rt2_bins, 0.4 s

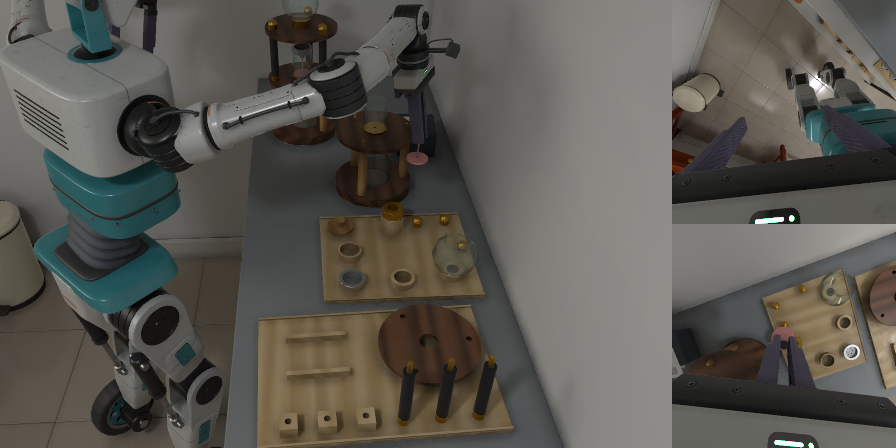R 563 -427 256, 5 -17 -98, -96 -29 0, 13. L 284 250 345, -26 0 -97, 0 -100 0, 128. Base. Camera -473 -1096 984, 58 52 -63, 67 -75 0

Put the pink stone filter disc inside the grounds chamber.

0 149 188 170 129 127 171 239 128 128 128 128 128 128 0 128 128 128
